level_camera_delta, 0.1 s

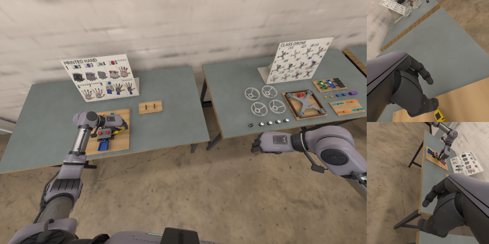R 330 545 96, 0 100 0, -98 0 20, 13, tips 15 27 124, 22 67 126, 5 44 74, -11 40 66, -27 38 59. L -401 758 277, -2 100 0, -94 -1 -35, 16, tips 15 -25 124, 22 -68 125, 5 -43 74, -11 -40 66, -27 -38 59. Base. Camera 843, 0 92 39, 100 0 0

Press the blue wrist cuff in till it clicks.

R500500500500500500501t500500500i500500500m500500500r500500500l500500500 L505502503500515499499t500500500i500500500m500500499r500500499l500500499 B500500500
